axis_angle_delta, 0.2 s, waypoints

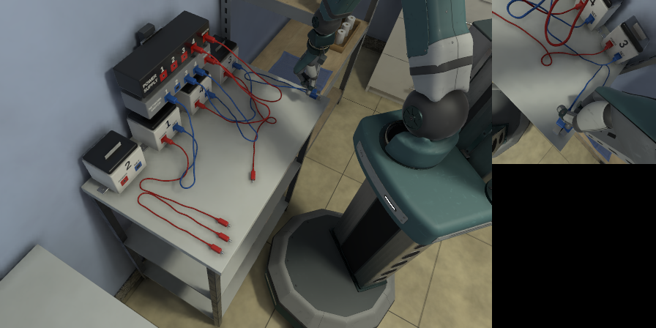R 84 -391 70, -44 31 -84, 60 -59 -53, 0, tips 48 54 113, 20 42 118, 6 40 64. Base. Camera 575 335 841, -20 -53 -82, -96 29 5

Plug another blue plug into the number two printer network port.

position: 0.9 0.4 2.6; rotation: 0.01 0.10 1.00 14.6; thumb: -1.1 0.2 0.2; index: 0.0 0.2 0.1; middle: 0.0 0.0 0.0
base: 0.0 0.0 0.0
